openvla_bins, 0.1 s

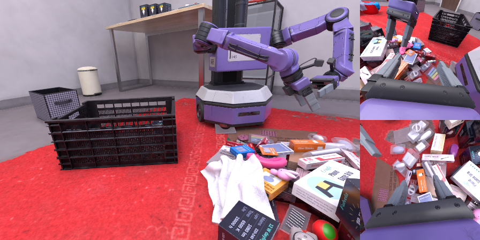R 503 -60 686, 61 76 21, -10 34 -93, 66. L 587 -128 801, -86 48 -16, -31 -24 92, 94. Camera 461, -4 -94 -34

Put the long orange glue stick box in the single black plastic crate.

128 130 129 128 128 128 179 128 130 129 128 128 128 255
